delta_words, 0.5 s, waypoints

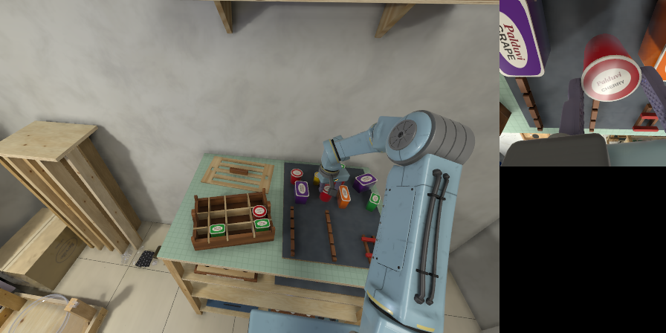R 286 634 558, 0 100 0, 99 0 12, 52. Camera 739, 0 68 73, 100 0 0

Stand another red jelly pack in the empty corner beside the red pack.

R left 98 up 49 near 8 tipaway 0 close 4
